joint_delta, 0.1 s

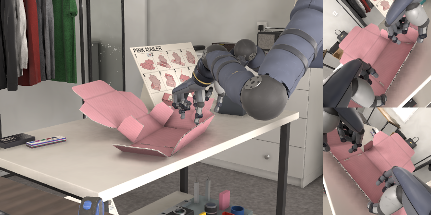R joints 35 22 -65 122 10 -88 54, 433 7 101, 7 3 -100, 94 32 7, 29, tips 15 16 124, 15 77 125, 7 43 74, -10 40 66, -21 39 60. L joints 18 51 -40 130 31 -66 31, 434 161 101, 6 -3 -100, -89 45 -7, 29, tips 15 -17 124, 15 -77 125, 6 -43 74, -10 -40 66, -21 -39 59. Torso joints 718. Base. Camera -44 1423 413, 40 -89 -21, -91 -41 0

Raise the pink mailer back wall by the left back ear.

R505497504504506489498500t500500500i500500500m500501500r500500499l500500500 L506501503506508490501499t500501500i500501500m500500499r500500500l500500500 B500500500
